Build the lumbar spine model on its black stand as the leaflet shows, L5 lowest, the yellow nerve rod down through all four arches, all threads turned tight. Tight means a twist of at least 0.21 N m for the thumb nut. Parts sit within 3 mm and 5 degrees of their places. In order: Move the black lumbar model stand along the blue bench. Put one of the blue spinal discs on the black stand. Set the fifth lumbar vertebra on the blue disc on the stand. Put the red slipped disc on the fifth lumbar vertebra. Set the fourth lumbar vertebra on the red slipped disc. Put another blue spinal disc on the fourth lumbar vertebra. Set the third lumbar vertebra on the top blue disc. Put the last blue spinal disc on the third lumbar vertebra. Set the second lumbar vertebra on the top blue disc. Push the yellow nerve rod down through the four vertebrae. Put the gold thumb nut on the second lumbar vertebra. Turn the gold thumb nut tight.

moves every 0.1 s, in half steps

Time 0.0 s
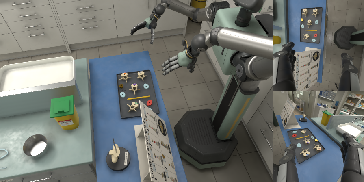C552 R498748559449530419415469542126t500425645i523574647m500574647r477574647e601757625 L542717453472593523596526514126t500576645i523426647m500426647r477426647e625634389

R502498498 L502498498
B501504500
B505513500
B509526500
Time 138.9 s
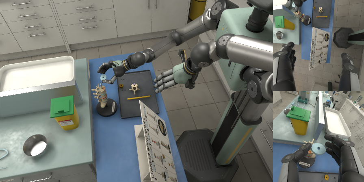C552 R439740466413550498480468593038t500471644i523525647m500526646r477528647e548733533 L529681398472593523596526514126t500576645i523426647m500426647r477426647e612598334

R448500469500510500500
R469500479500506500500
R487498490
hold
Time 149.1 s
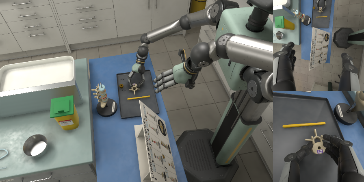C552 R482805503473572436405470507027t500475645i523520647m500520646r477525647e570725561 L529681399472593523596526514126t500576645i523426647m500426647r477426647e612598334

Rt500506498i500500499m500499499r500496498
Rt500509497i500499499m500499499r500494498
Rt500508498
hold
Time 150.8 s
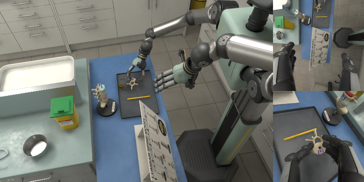C552 R480789502459572444409471530023t500478645i523519645m500519645r477525647e579722568 L529681399472593523596526514126t500576645i523426647m500426647r477426647e612598334

R495472491500538500500
R495472491500538502500
R495472491500538502500
R493472491500538500500
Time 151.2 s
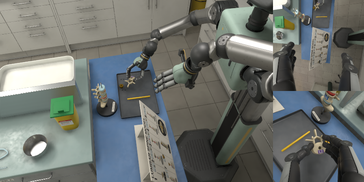C552 R479783501444572458421471554023t500478645i523519645m500519645r477525647e585723568 L529681399472593523596526514126t500576645i523426647m500426647r477426647e611598334

R493472493502538500500
R495472493502538500500
R495472491502538502500
R494472489500538502500
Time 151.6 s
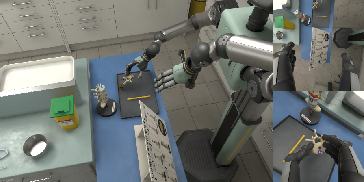C552 R477777500435572476440470574023t500478645i523519645m500519645r477525647e586728564 L529681399472593523596526514126t500576645i523426647m500426647r477426647e611598334

R488466486500536500500
R478456482502534500500
R464444470502528500500
R453434462500524500500e428540418
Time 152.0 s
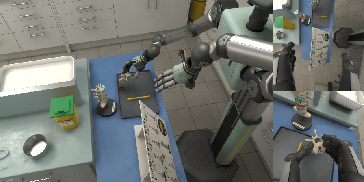C552 R472769496431572493460470587023t500478645i523519645m500519645r477525647e580736554 L529681399472593523596526514126t500576645i523426647m500426647r477426647e611598334

R444426457500520500500
R442422454502520500500e424542368
R442422454502520500500e429530363
R445424453500518500500e425504385
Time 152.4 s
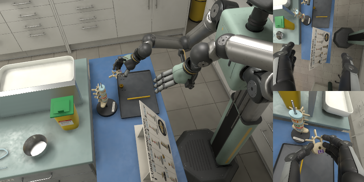C552 R459753487431572504475471592023t500478645i523519645m500519645r477525647e563744528 L529681398472593523596526514126t500576645i523426647m500426647r477426647e612598334

R445424453500520500500
R442428456502522500500
R438444454502524500500
R433462451500528500500
